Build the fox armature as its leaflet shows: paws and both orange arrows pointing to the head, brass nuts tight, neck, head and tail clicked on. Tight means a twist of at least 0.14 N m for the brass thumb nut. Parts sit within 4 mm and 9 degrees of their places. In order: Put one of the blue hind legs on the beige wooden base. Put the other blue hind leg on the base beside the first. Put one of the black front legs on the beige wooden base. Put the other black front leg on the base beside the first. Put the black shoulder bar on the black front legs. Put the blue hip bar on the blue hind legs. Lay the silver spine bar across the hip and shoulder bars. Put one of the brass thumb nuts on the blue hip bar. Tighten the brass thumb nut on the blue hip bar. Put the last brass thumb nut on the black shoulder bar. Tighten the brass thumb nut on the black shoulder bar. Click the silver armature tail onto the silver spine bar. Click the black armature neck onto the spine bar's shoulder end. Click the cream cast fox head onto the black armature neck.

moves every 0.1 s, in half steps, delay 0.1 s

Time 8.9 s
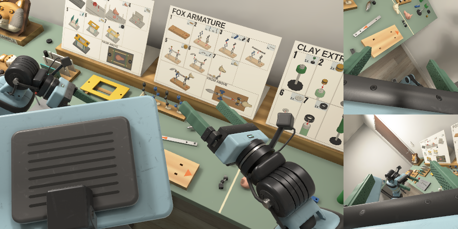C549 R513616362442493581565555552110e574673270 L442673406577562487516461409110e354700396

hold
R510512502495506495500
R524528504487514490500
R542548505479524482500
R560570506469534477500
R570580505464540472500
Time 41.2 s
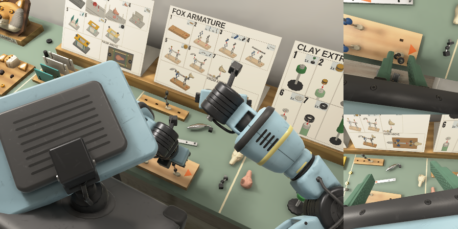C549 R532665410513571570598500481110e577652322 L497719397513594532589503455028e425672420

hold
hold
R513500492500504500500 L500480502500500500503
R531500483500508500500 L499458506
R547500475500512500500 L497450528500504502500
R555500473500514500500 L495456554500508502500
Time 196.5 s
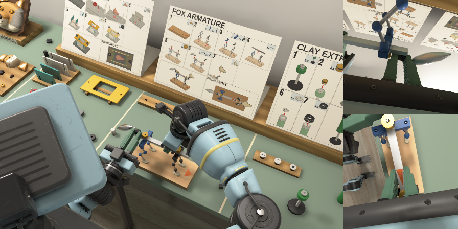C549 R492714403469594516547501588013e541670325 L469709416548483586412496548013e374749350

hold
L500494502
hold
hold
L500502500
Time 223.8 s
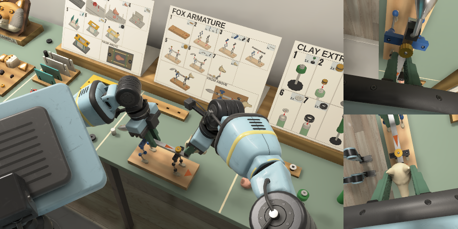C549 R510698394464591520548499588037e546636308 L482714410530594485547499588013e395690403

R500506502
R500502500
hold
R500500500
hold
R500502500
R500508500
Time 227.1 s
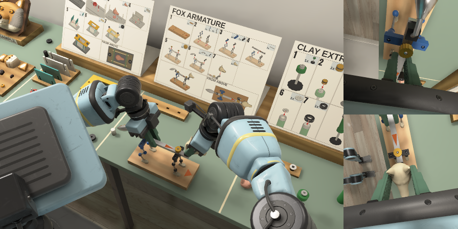C549 R510700394464591521548499588037e547637308 L482714410530594485547499588013e395690403

hold
hold
hold
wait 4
R500498500
hold
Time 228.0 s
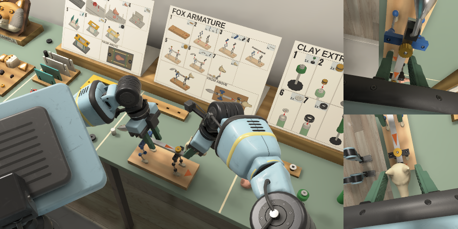C549 R510700394464591520548499588054e547637309 L482714410530594485547499588030e395690403

hold
hold
R500482500 L495484503
R500462498 L489466506
R501444494e492472489 L479450505
R504436488e495472483 L469442503
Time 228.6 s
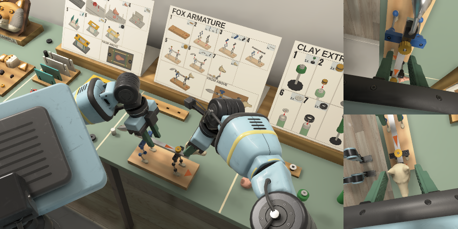C549 R510696394464591520548499588054e546636308 L481710410530594485547500588030e394688404

R509432471e511484469 L458438497
R513434456e522490455 L453438490e461464514
R514444454e521494457 L459450489500502500500e459456514
R510456463e517502468 L467462492e464460510
R506472477e513508482 L479476494e477470506
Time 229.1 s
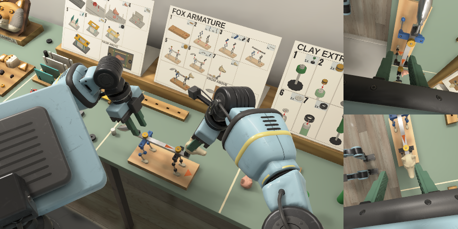C549 R512678385464591521548499588054e549631299 L470694409530594485547499588030e386679407

R504486488e510508491 L488488498e483480505
R503494496 L496494499
hold
hold
hold
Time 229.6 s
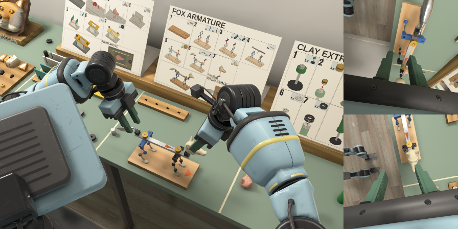C549 R513674382464591520548499588054e551632296 L467690408530594485547499588030e382674408

hold
hold
hold
hold
hold
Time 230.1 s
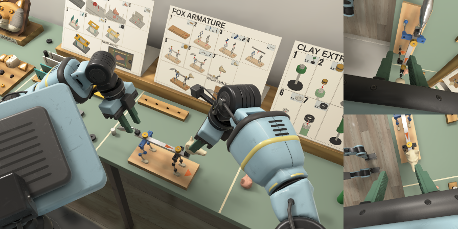C549 R513674382464591520548499588054e551632296 L467690408530594484547499588030e382675408

hold
hold
hold
hold
hold
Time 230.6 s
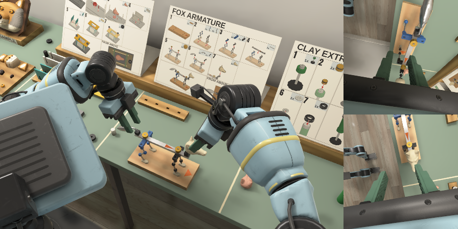C549 R513674382464591520548499588054e551632296 L467690408530594484547499588030e382675408

done
